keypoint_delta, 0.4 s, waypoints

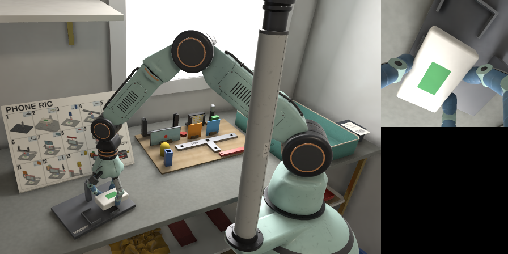R -207 713 803, -1 100 -3, -71 2 71, 52, tips 0 -46 147, 20 20 144, -20 20 143. Base. Camera 772, 4 48 88, 100 -8 0

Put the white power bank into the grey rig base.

R468507467494500515515499494t500529493i491481493m509482494 B500500500
